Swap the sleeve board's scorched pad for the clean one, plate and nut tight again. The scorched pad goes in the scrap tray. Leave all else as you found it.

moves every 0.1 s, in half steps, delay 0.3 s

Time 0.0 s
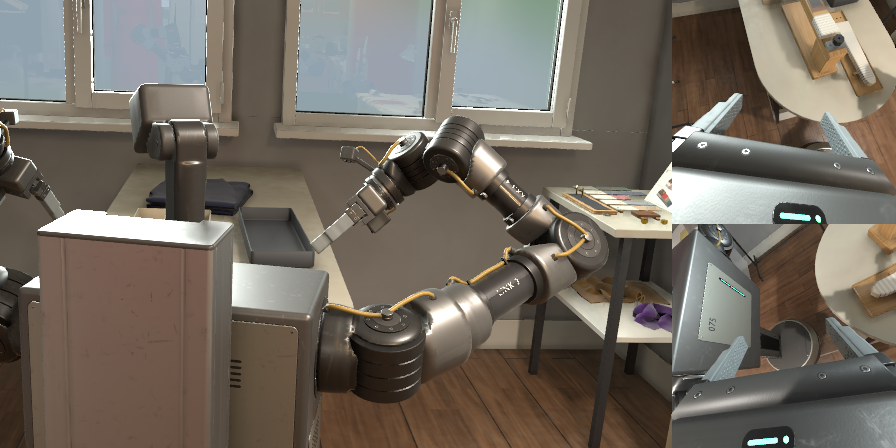C515 R493590559428566482500527596110e591582545 L371586580514572568594511468110e314546493

hold
R500496500 L500496500
R500488500e500488500 L500488500e500488500
R500476500e500476500 L500476500e500476500
R500464500e500464500 L500464500e500464500
R500454500e500456500 L499454498e502458499
R500444500e498448501 L500444500e502452496
R500448500e498450501 L500448500e503452498
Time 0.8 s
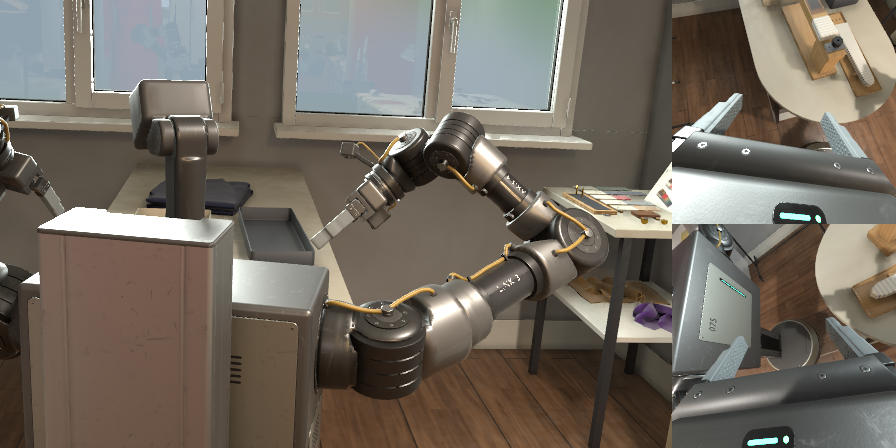C515 R493587559428566482500527596110e591578545 L371582580514572568594511468110e314542493

R499454498e500456500 L500454500e502454499
R500458500e500458500 L500458500e500456500
R500454500e500456500 L500454500e500456500
R500456500e500456500 L500456500e498456501
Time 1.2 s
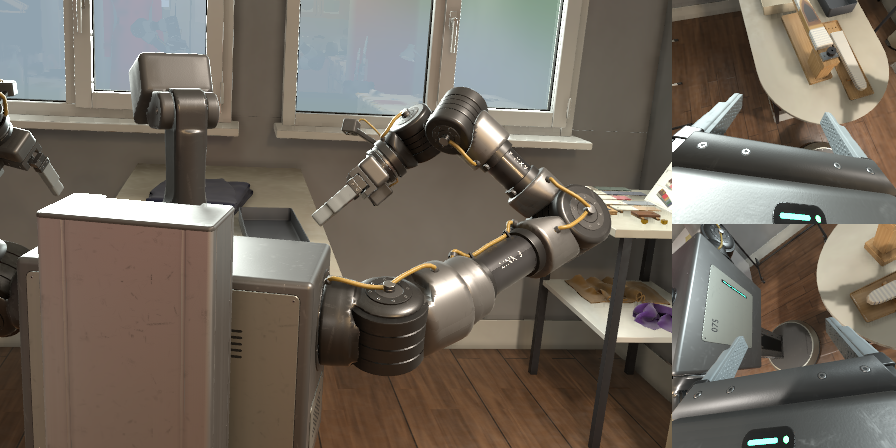C515 R493577559428566482501527596110e590568545 L371572580514572568594511468110e315532492

R499456498e500456500 L500456500e498456501
R500456500e500456500 L500456500e500456500
R500456500e500458500 L500456500e500456500
R500456500e500456500 L500456500e500456500
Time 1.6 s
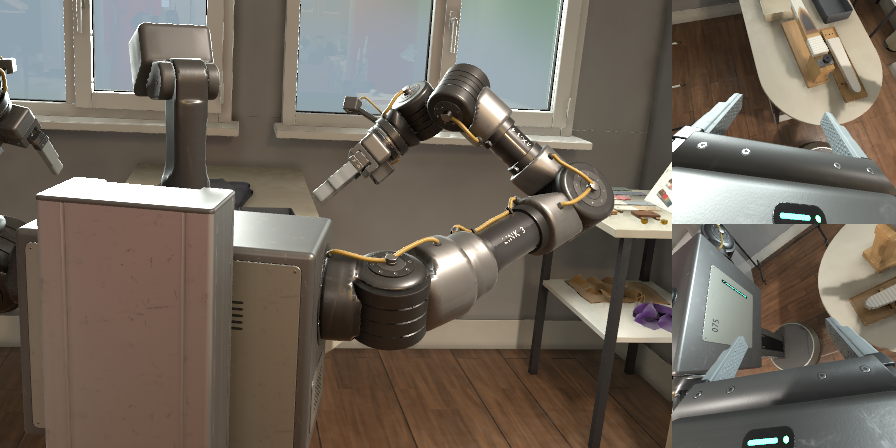C515 R493569559428566482500527596110e590561545 L371564580514572568594511468110e315525492

R500456500e500456500 L500456500e500456500
R500456500e500456500 L500456500e500456500
R500460500e502458499 L500458500e498458501
R500458500e502458499 L500458500e498456501
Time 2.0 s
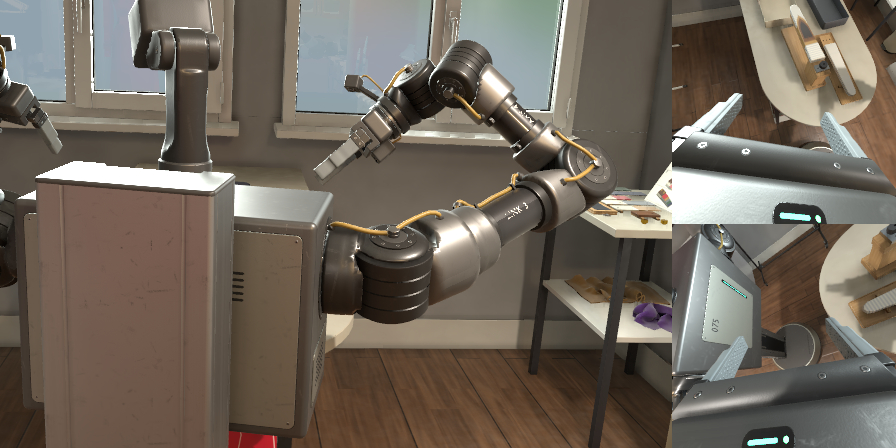C515 R493559559428566482500527596110e590550545 L371554580514572568594511468110e315514492

R502456499e500456500 L500456500e500456500
R502454499e500456500 L502456499e500456500
R500460500e500458500 L501460497e500458500
R500468500e503464501 L499468498e495460503
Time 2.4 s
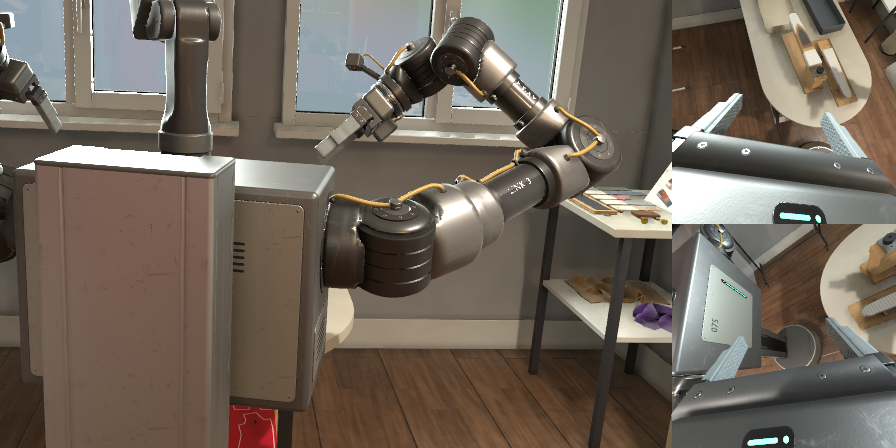C515 R493550559428566482500527596110e590541545 L371546580514572568594511468110e314506492

R500482500e503476501 L500480500e495472503
R500492500
hold
hold
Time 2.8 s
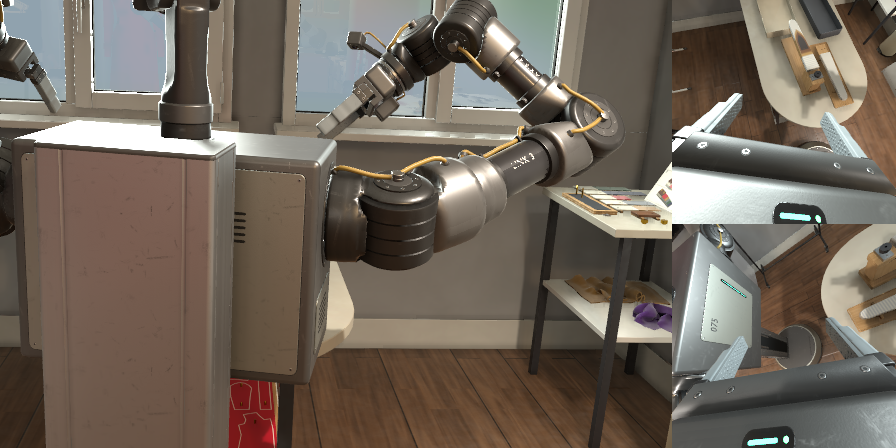C515 R493543559428566482500527596110e591534545 L371538579514572568594512468110e314498493

hold
hold
B500500499
B500500495
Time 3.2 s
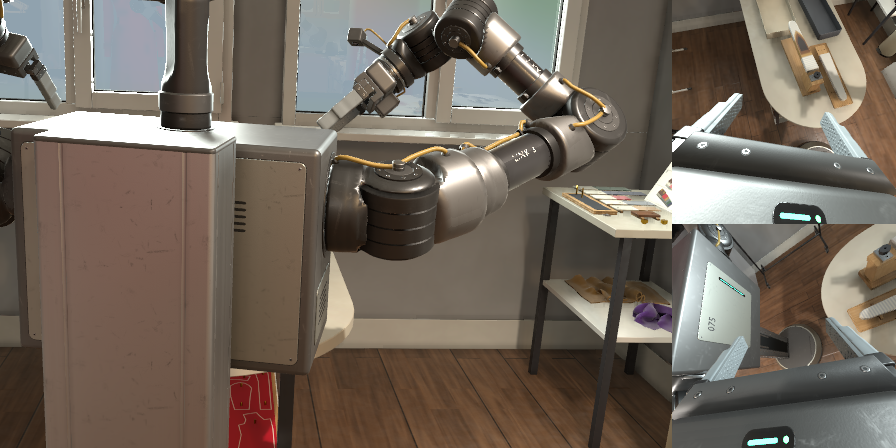C515 R493543559428566482500527596110e591534545 L371538579514572568594511468110e314498493

B500500487
B500500479
B500500471
B500500465
R502500499 L501500502 B500500458
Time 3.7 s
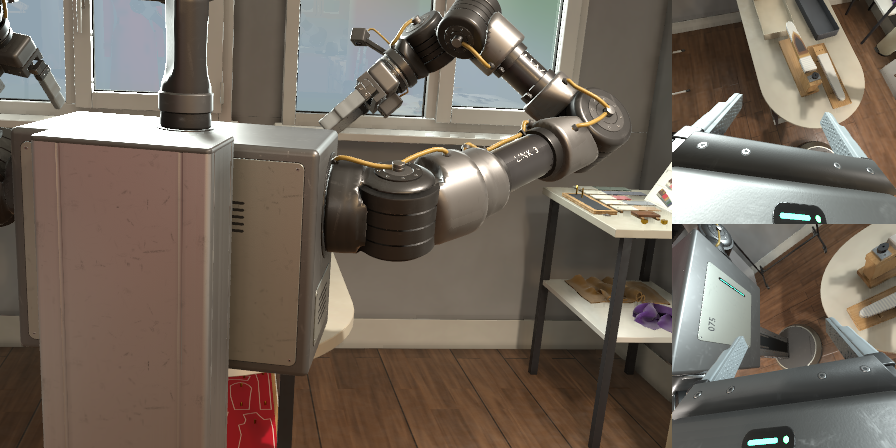C515 R496543557427567484504527596110e593534541 L375538582516572567593511465110e314498498

L501500502 B500500451
B500500445
B500500440
L502498499 B500500434
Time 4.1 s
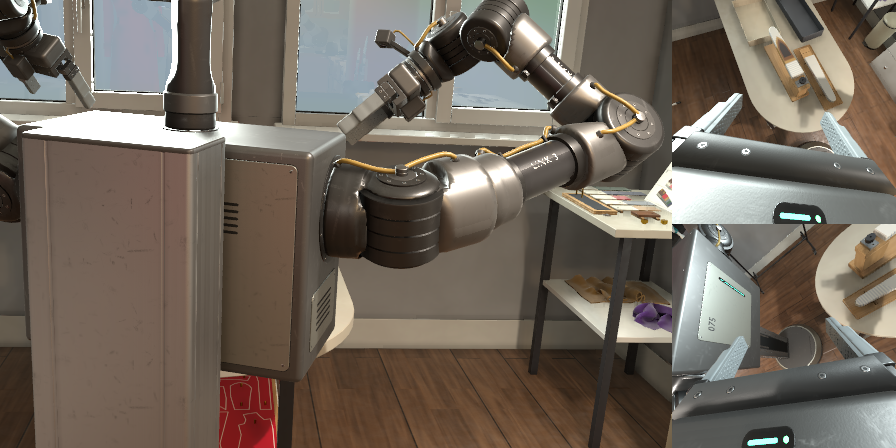C515 R505543551426567493515527595110e600534523 L388538591525572564588511454110e318498514

B500500429
B500500426
L502500499 B500500423
B500500420
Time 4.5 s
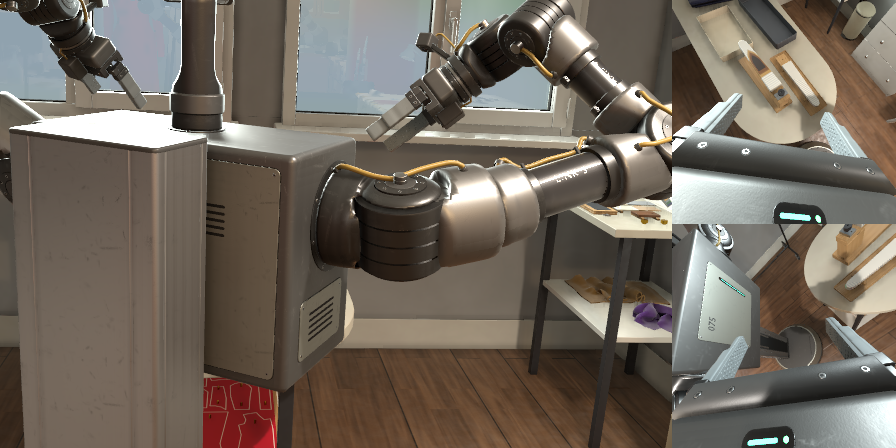C515 R519543539426566508533527590110e606534493 L411538601537572559577511438110e328498539

R501498497 B500500417
B500500415
B500500415
B500500414
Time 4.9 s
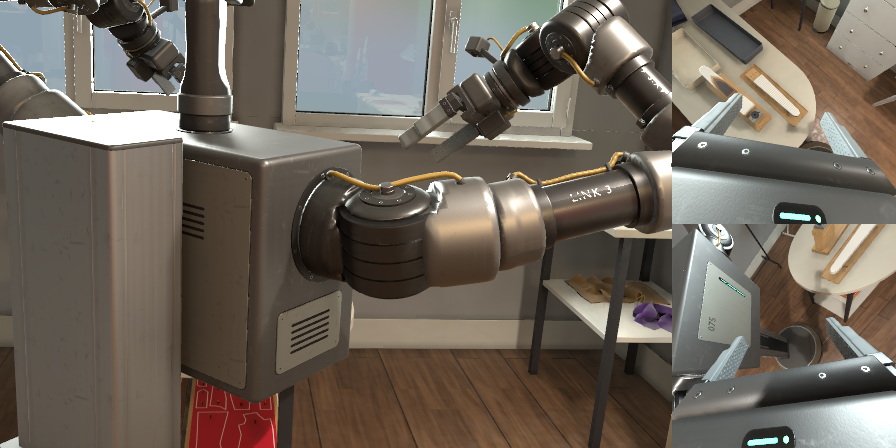C515 R531543522430566525554527580110e605534456 L442538607549572548560511421110e346498567

R500500500 B500500415
B500500416
B500500419
B500500422
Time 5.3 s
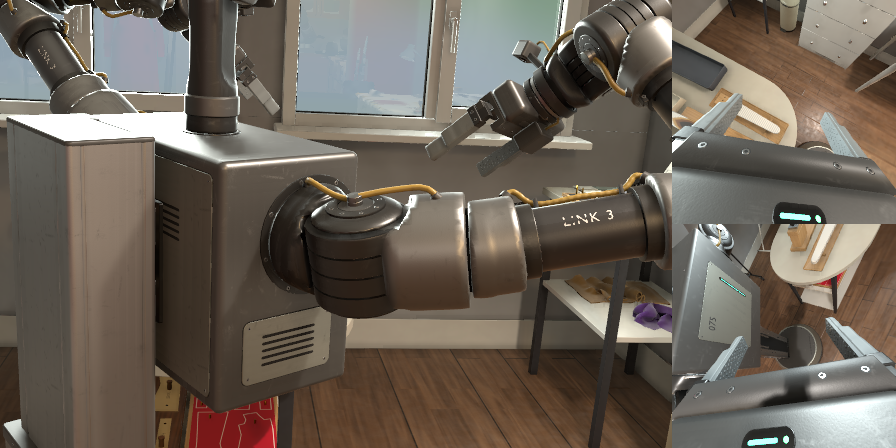C515 R540543500438566542572527564110e595534418 L475538605560572534539511408110e372498591

B500500425
B500500429
B500500434
B500500438
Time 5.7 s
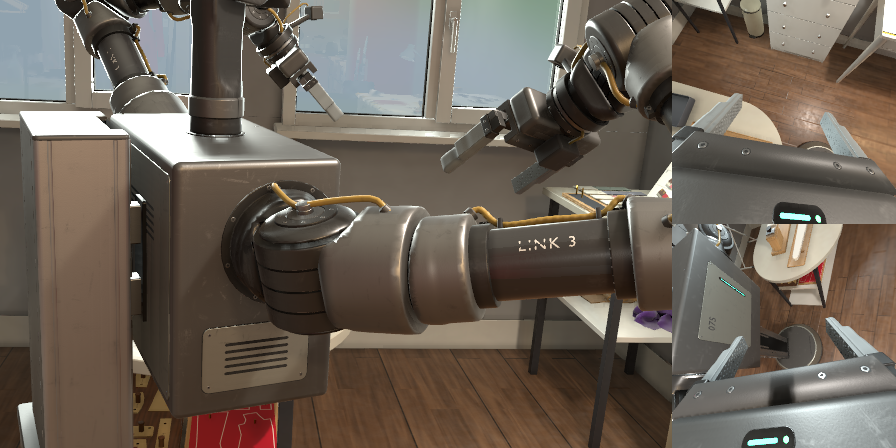C515 R543543479450566555585527545110e577534387 L504538596566572519516511402110e400498606

B500500445
B500500451
R499500503 B500500457
L499500503 B500500464
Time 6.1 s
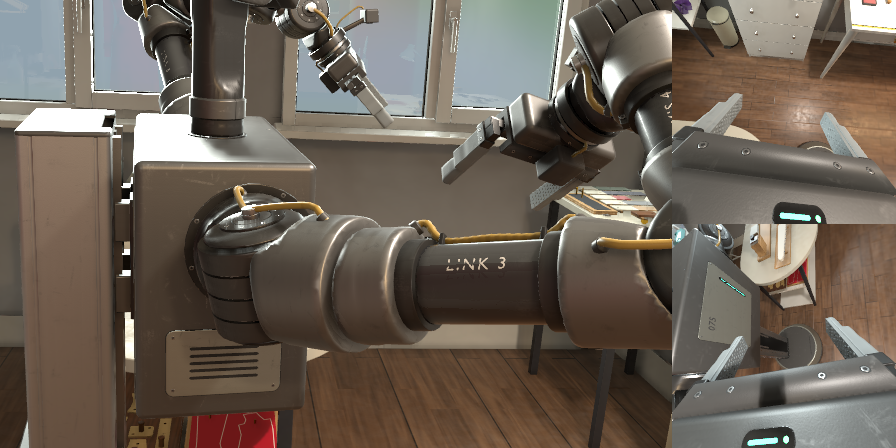C515 R542543463460566563591527530110e562534369 L523538586568572508500511401110e420497612

B500500471
L498500501 B500500478
B500500486
L497500502 B500500494
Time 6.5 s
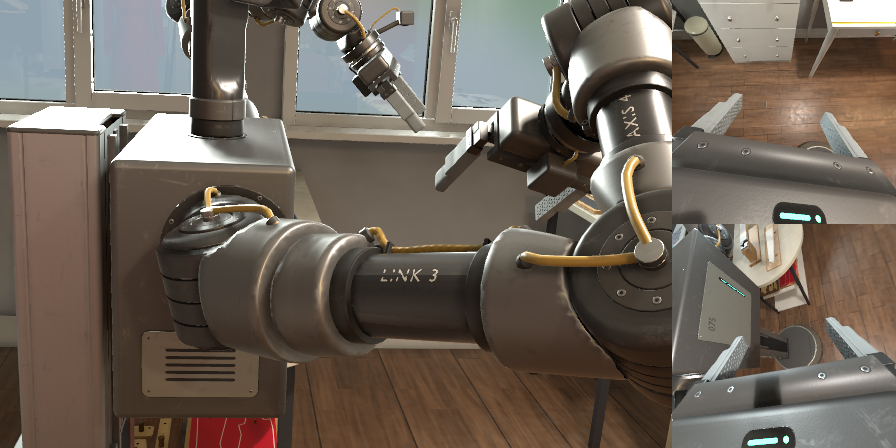C515 R539543452468566568595527518110e544534354 L537538576569572499487512402110e441498616

R499500503 B502500501
B506500506
B511500511
B515500516
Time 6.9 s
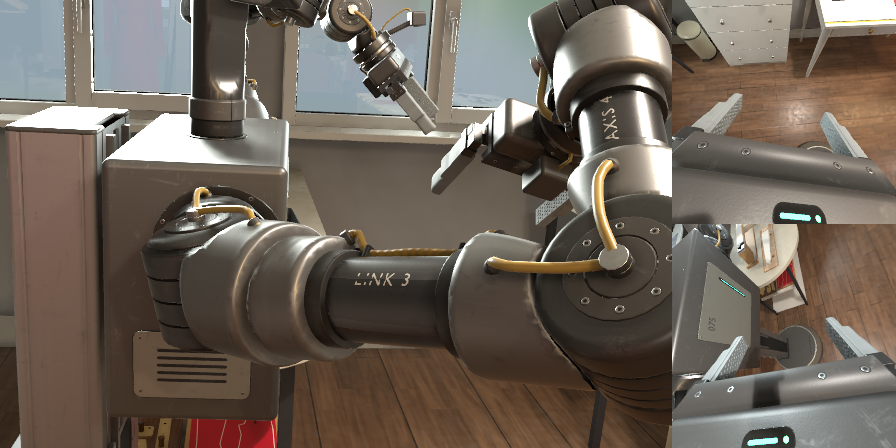C515 R538543450470566568595527515110e542534352 L539538574569572497484512402110e444498616

L504500500 B520500521
R503500501 B525501525
B530501530
L502502503 B534501534
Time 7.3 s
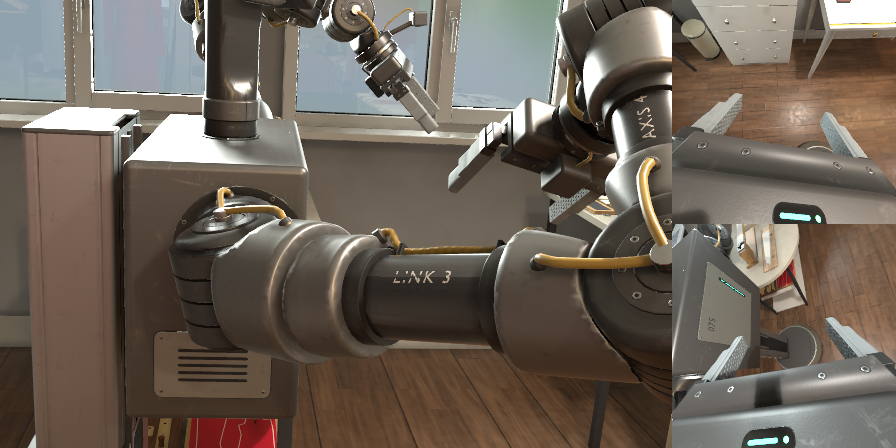C515 R546543454467566567594527519110e553534356 L541538578569572500488512401110e444498616

B539501537
B543502542
B547502547
L501500502 B550502549
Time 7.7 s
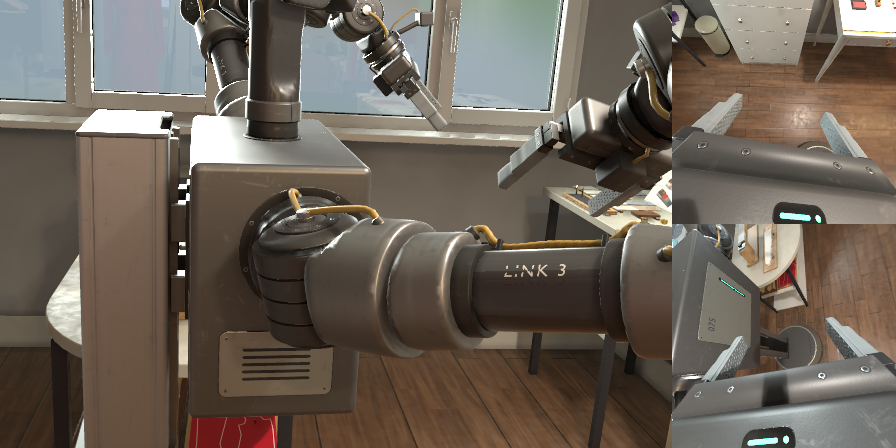C515 R559543463462566564592527527110e571534364 L544538586569572506497512401110e444498616

B555503553
B558503558
L502502503 B560503559
B563504561
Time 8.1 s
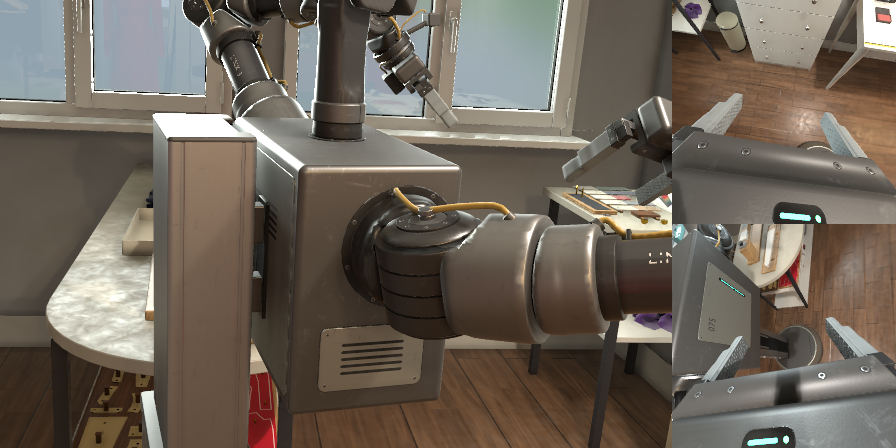C515 R581543481453566558588527540110e605534384 L548538600567572516511512401110e445498616

R499500503 B566504565
B568504566
B570505568
B572505571
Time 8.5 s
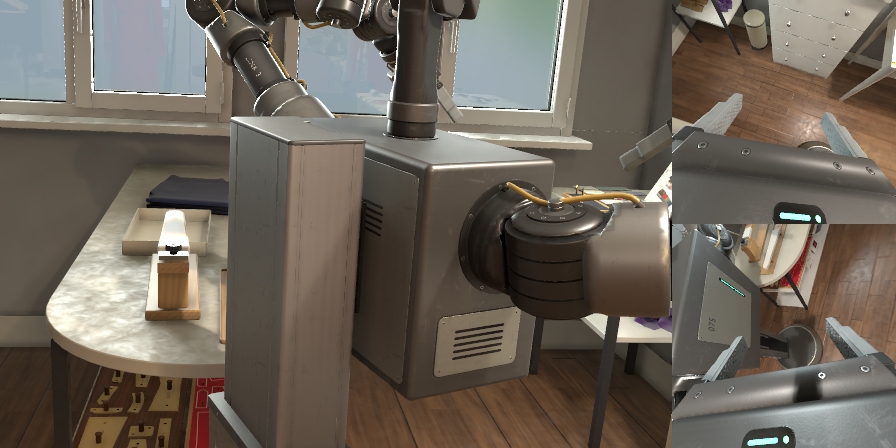C515 R607543512442566547577527558110e655534427 L550538622562572530531512406110e446498616

B574505571
B575505572
B576506574
B575506573
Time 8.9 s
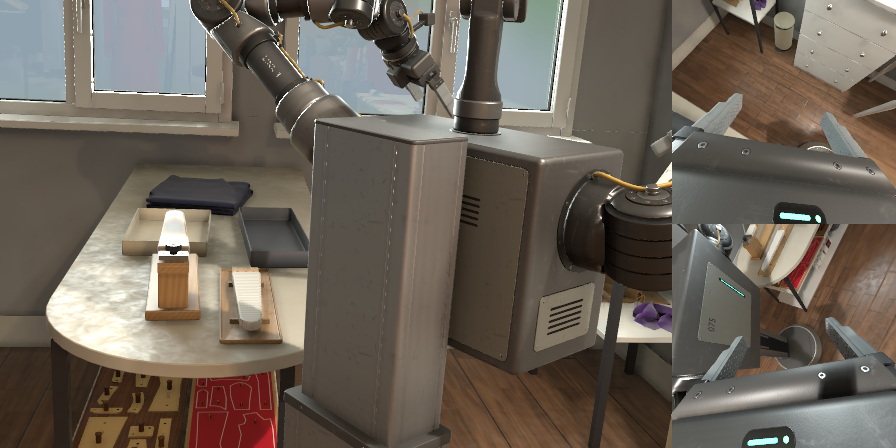C515 R627543549433566534563527572110e692534475 L548538645555572542550512414110e448498617

L496500500 B575506573
B575505572
B576505572
B574506572
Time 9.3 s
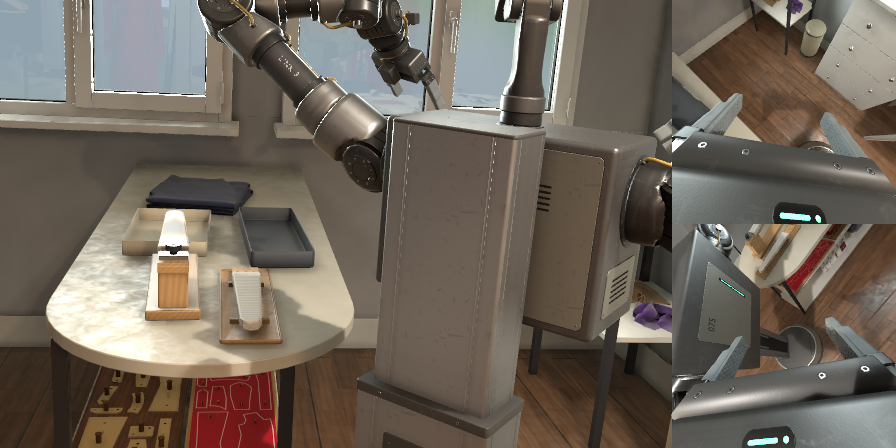C515 R639543592427566517545527585110e718534535 L540538667544572553568512428110e449498618

B574506573
B573505570
B570505567
B568505567
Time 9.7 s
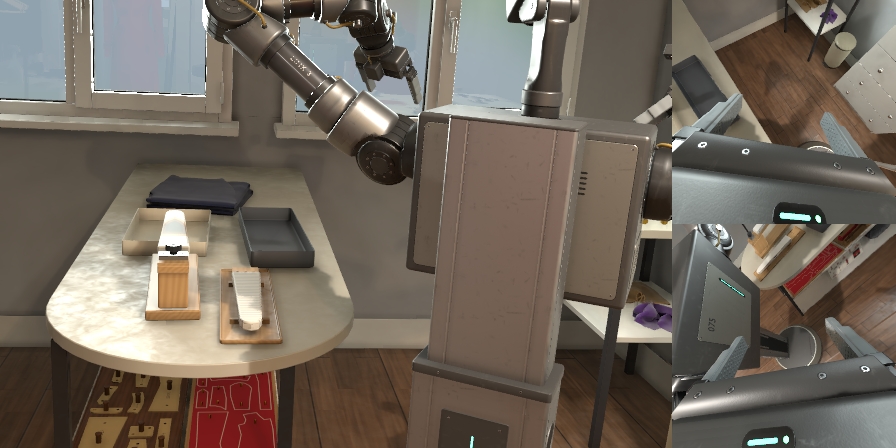C515 R641543630425566503528527592110e729534582 L530538685533572561581512442110e450498618

B565505563
B563504560
B561504557
B558504553
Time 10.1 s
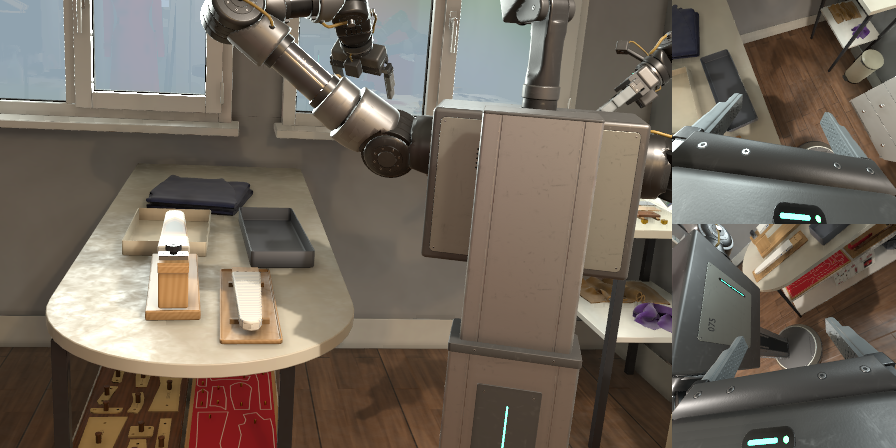C515 R634543675427566486506527596110e730534656 L513538703518572567592512463110e450498620

B554503551
B549503545
B546502542
B543502538
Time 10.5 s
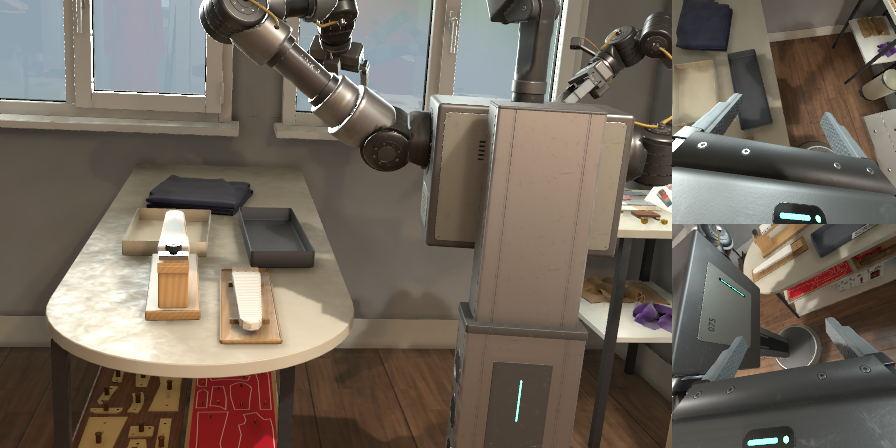C515 R623543704430566474491527596110e723534695 L500538713507572569597511477110e451498620

L500500500 B539502534
L501500502 B534501530
B529501524
B525501520
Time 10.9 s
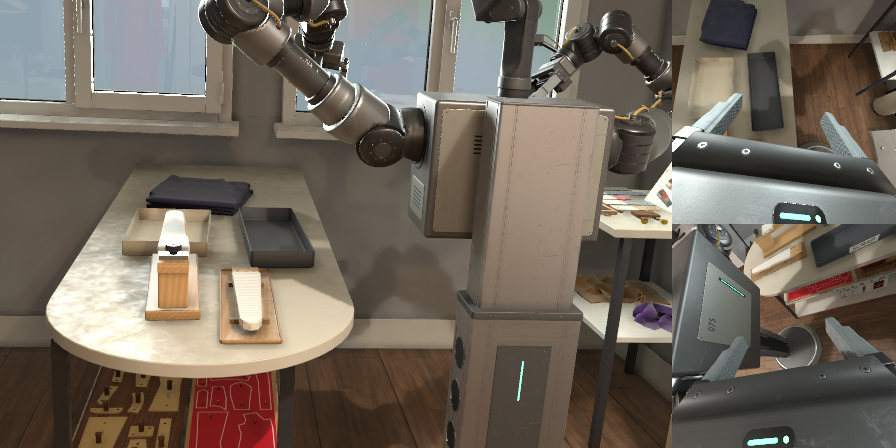C515 R609543730434566464477527593110e707534741 L486538720497572569599511492110e451498621

B521501517
R503498498 L502498499 B515501512
B510500508
B506500505
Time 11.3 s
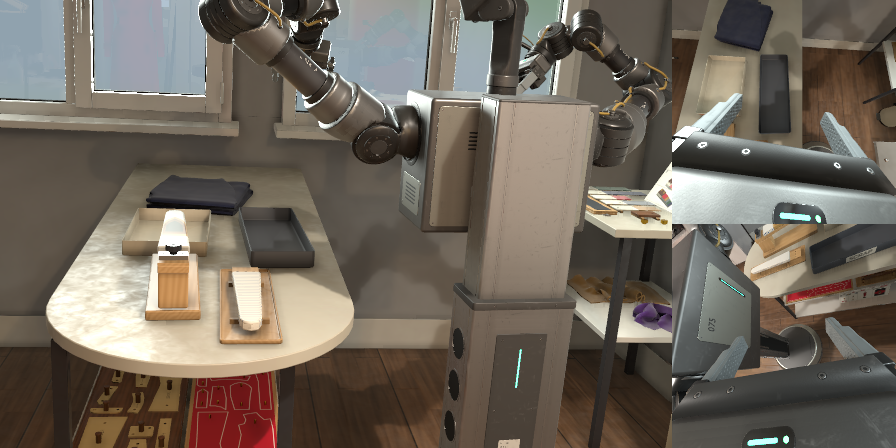C515 R600543742437566460470527591110e697534760 L478538723492572569599511499110e451498622

B502500504
B500500508
B499500516
B500500524
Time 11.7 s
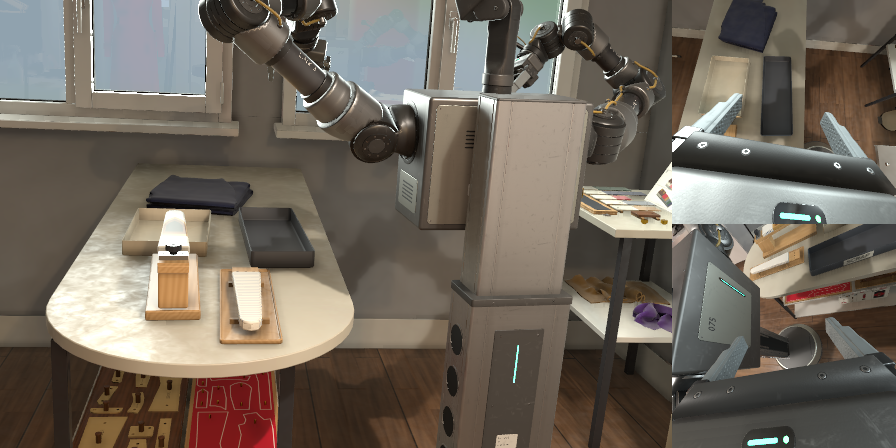C515 R599543745438566459469527591110e695534764 L477538725491572568599511501110e451498624

R497500499 L497502499 B500500531
B500500537
R497500499 L499500498 B500500543
B500500550
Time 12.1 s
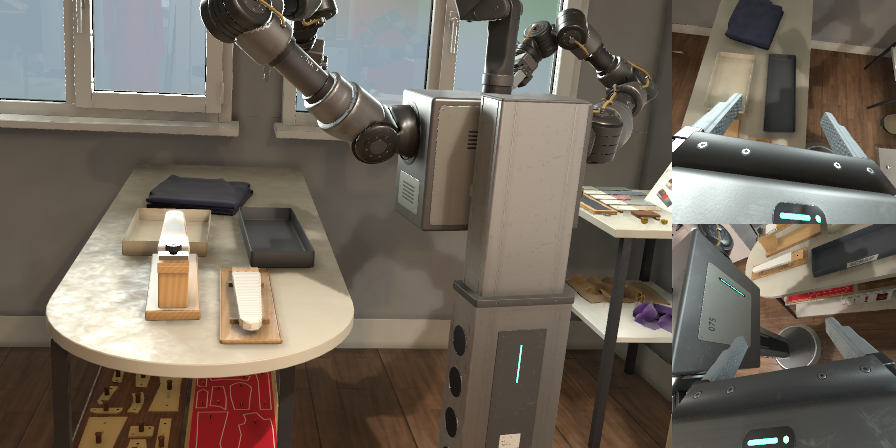C515 R593543746440566455463527589110e688534771 L473538718487572568599512507110e453498616

B499500555
L499500498 B499500560
B500500566
B500500571
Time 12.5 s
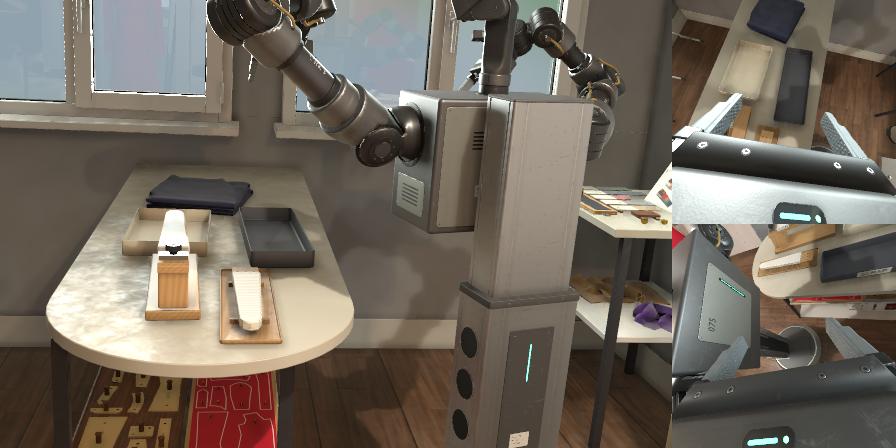C515 R580543746447566447451527583110e670534784 L465538701477572565597512521110e460498597

L499500498 B500500575
B500500578
R499500498 B499501580
B499501583
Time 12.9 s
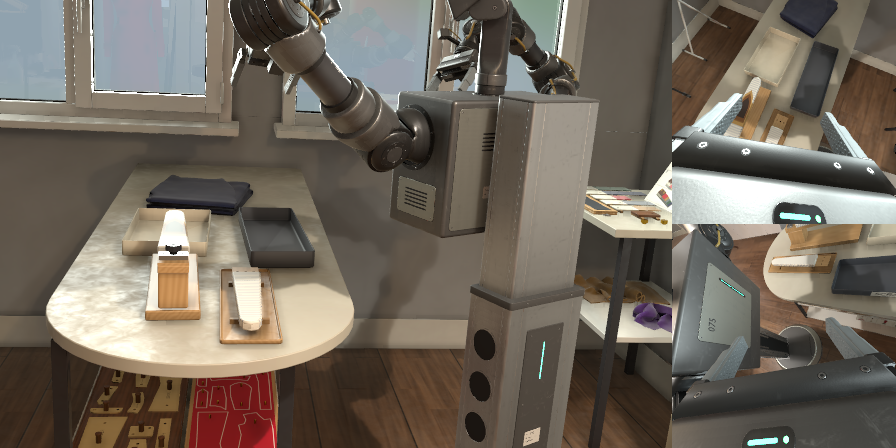C515 R561543743460566437435527571110e641534799 L458538674464572559591511541110e475498572

B499501584
B500501586
B500501585
B499501584
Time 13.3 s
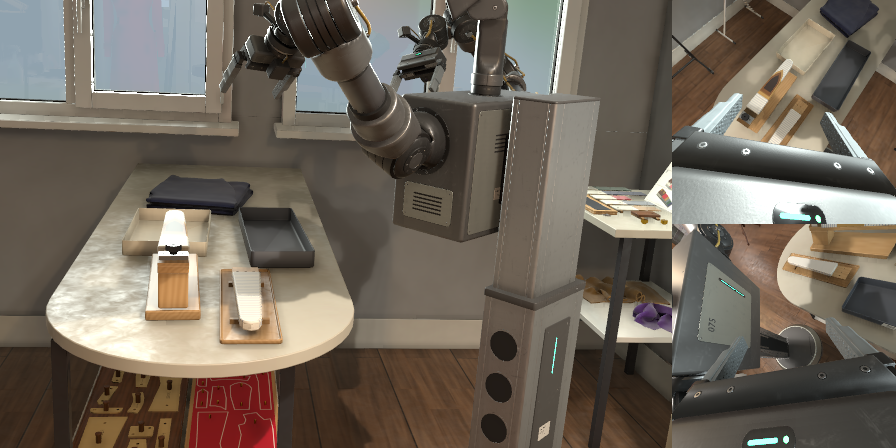C515 R540543734476566429419527553110e604534808 L457538642451572549578511562110e498499547

B499501582
B499501581
B499501579
B499501575
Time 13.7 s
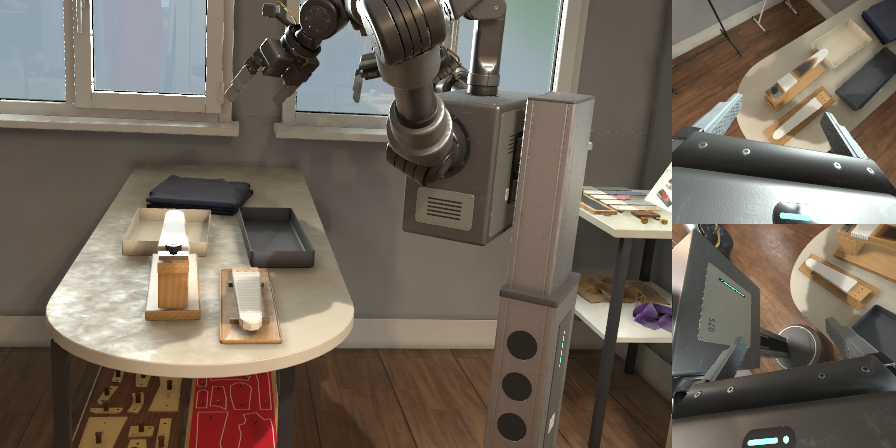C515 R522543720495566425409527531110e566534808 L464538611441572535560511579110e528499529

B500501571
B500501565
B499501559
R501500502 B499501555
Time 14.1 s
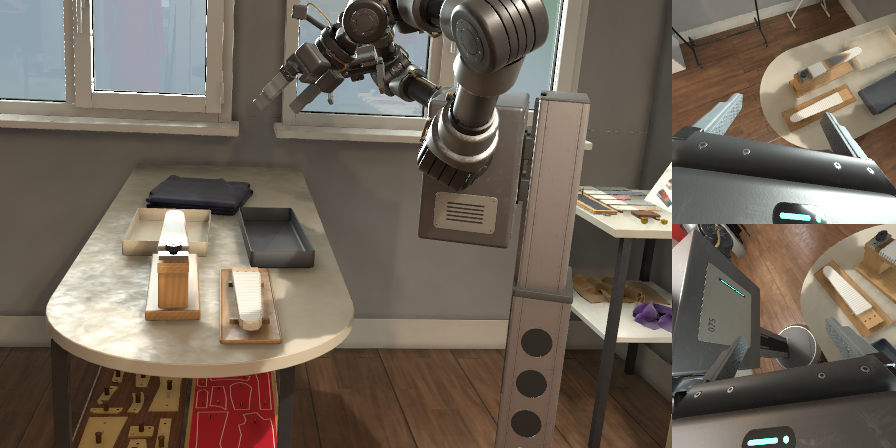C515 R509543704511566426404527510110e531534800 L477538584434572521541511591110e558499519

L501500502 B499501549
B499501543
B499501536
B499501529
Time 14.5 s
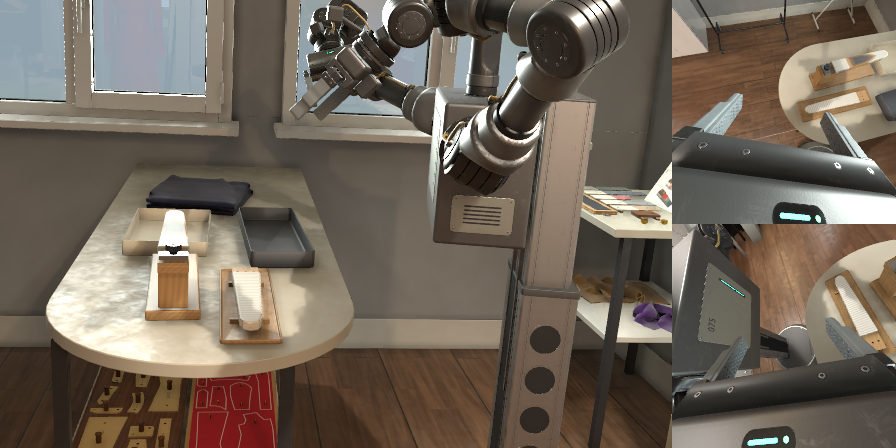C515 R502543690523566429404527494110e508534789 L490538567432572509525511596110e581499516

R501500502 L499498503 B499501520
B500501513
R500500504 L499500503
R499500503
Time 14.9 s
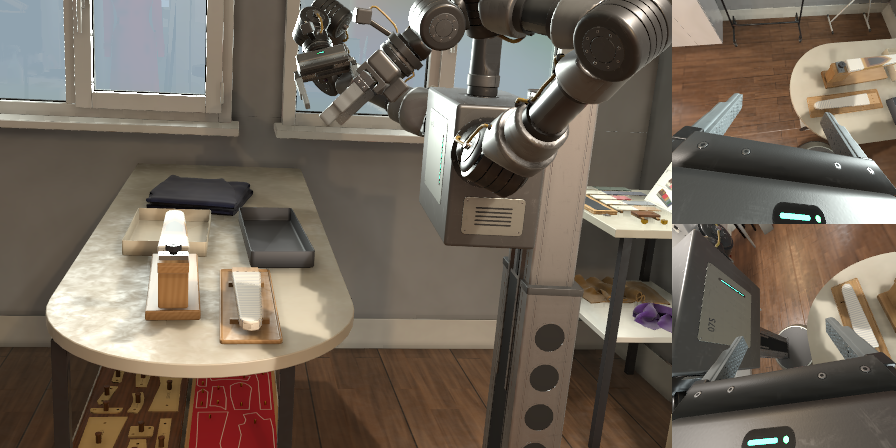C515 R499543683530567431405527485110e497534781 L498538559431572503517511598110e593498516

hold
hold
hold
hold
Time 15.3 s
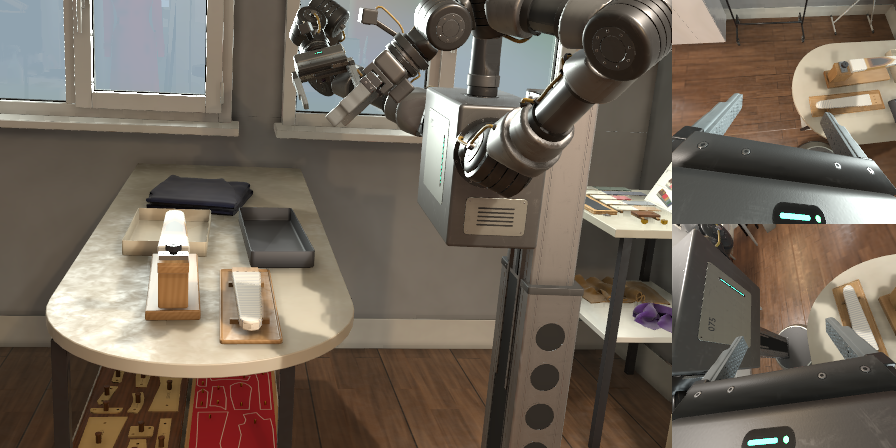C515 R499543682530566432405527484110e496534781 L499538559431572503516511598110e594498516

hold
R477518500508500509496 B500500500
R452538498517502520490e502454485
R422558495527502530500e506426475
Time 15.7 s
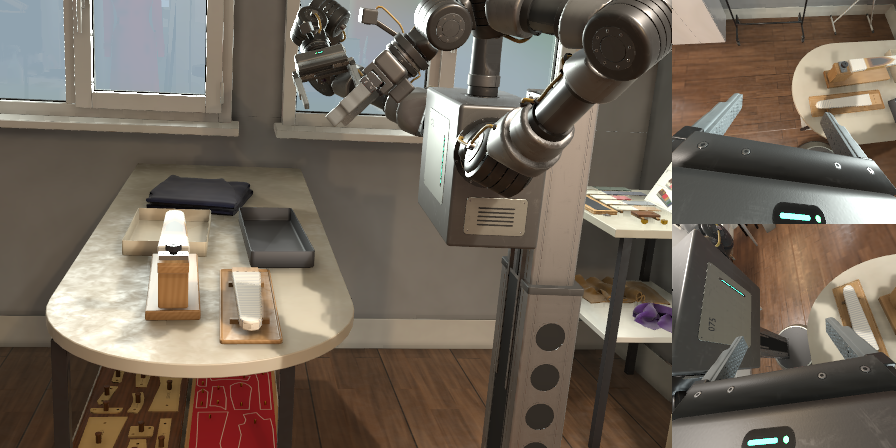C515 R499543682530566432405527484110e496534781 L499538559431572503516511598110e594498516

R404572495534502538489e508410463
R391582498540502544500e505404446
R383584500542504547494e496412432
R380584502543504549500e489424420
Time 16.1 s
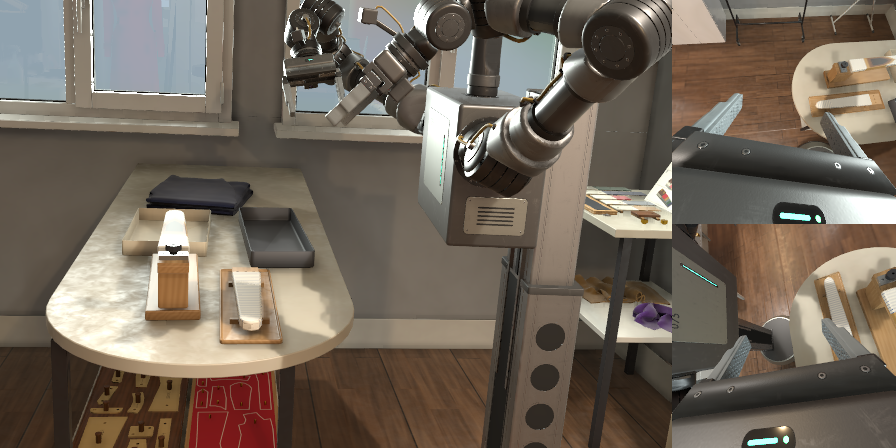C515 R488551682520578441402515487093e496527778 L499538559431572502516512598110e594498516

R383584503544502546500e477446411
R394586503543502544500e469468409
R410584503538502540500e472476412
R438572502529502532500e478488432
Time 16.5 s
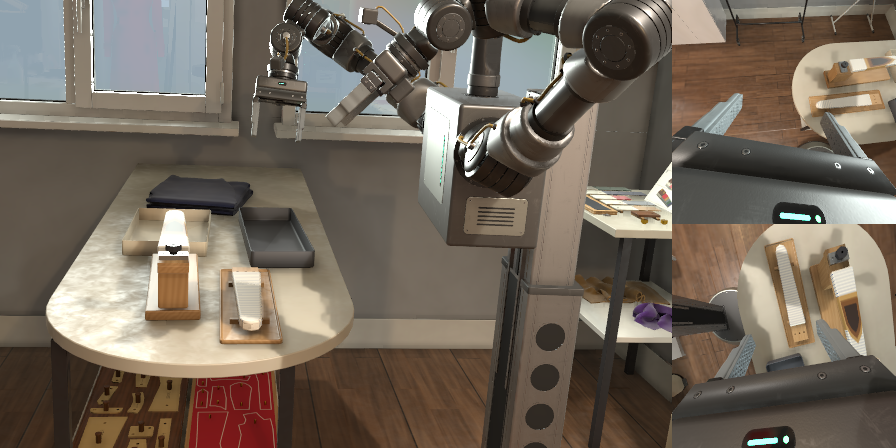C515 R463570682489594469402485488086e494508761 L499538559431572502516512598110e594498517

R466554502518502522500
R487532501
R497512502502500503500
hold
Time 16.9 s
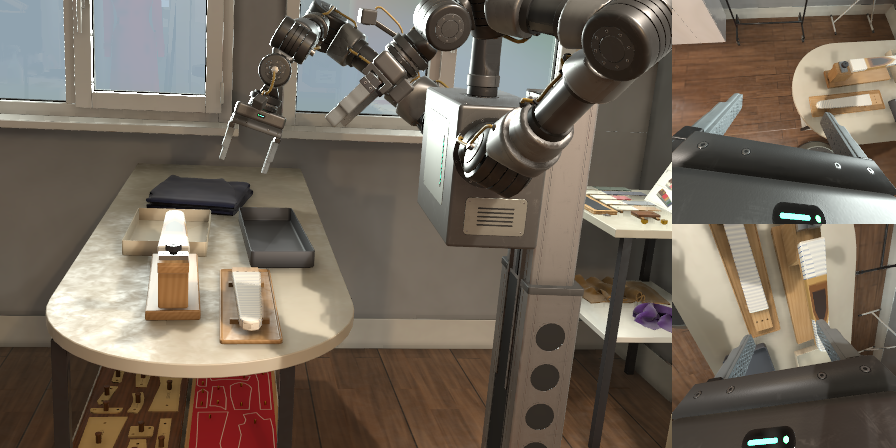C515 R450584682469594488407467484086e489506747 L499538558431572503516511598110e594498517

hold
hold
hold
L499500498502500499500
L497500495504500500500
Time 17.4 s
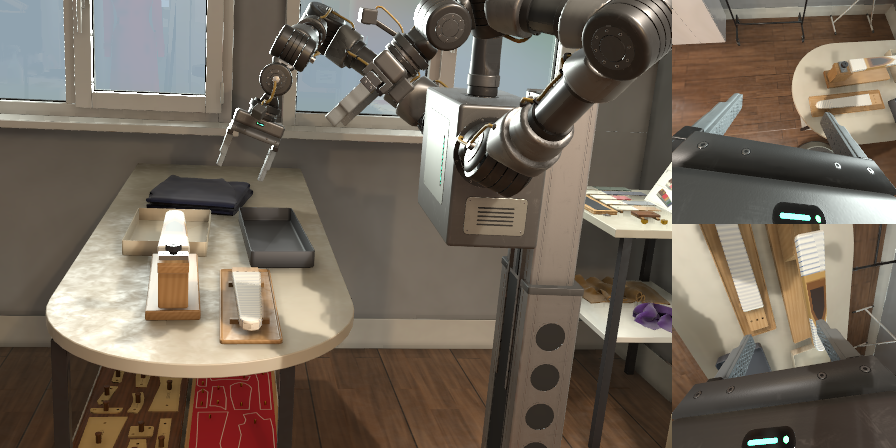C515 R449586682468594489407466484086e488506746 L499538559431572503516511598110e594498516

L496500489509500499500
L495502484512500500500e502528480
L492504479516502500500e502536476
L488506477519502500500e499546471
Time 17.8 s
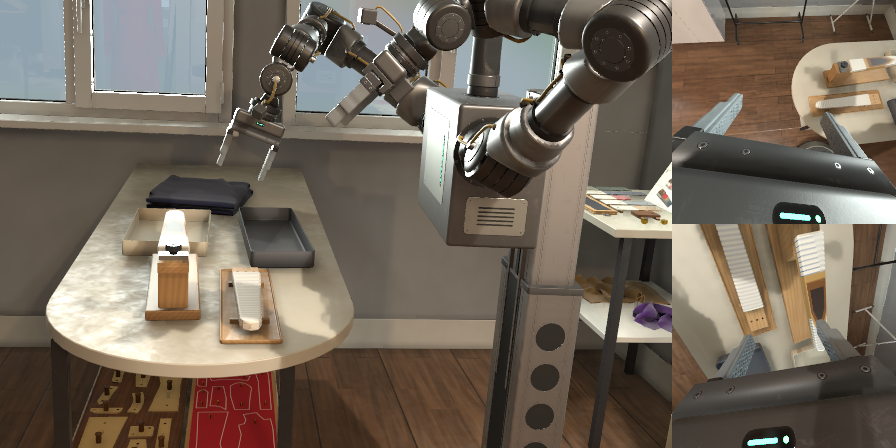C515 R449586682468594489407466484086e488506746 L499538558431573504516510598110e594500515

L485508474523502500500e494556464
L481514472525504499500e489564462
L477520470527506498500e482572459
L473526470529508499500e476580461
